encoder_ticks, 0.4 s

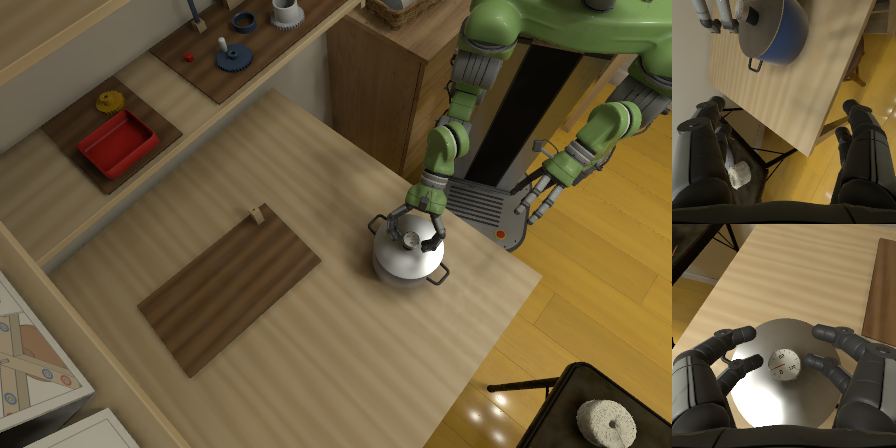R joints 5 -27 92 80 40 -119 130, 564 -240 176, 74 -6 -67, -9 -100 0, 57, tips 18 -36 136, 18 37 137, -18 30 136, -18 -33 136. L joints -31 -38 91 107 119 153 136, 393 -3 198, 58 -41 -70, -75 6 -66, 126, tips 18 74 147, 18 -74 147, -18 -74 147, -18 74 147. Torso joints 439. Base. Camera 947 -267 1079, -38 -16 -91, -31 95 -4
2105,1744,3092,2955,2508,691,3531,57,18,-36,136,18,37,137,-18,30,136,-18,-33,136,1700,1619,3085,3260,3405,3788,3598,126,18,74,147,18,-74,147,-18,-74,147,-18,74,147,439,0,0,2048

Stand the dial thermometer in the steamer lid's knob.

2105,1836,3148,2946,2661,456,3683,80,18,-48,146,18,48,146,-18,48,147,-18,-48,147,1701,1620,3085,3260,3406,3788,3598,126,18,74,147,18,-74,147,-18,-74,147,-18,74,147,439,0,0,2048
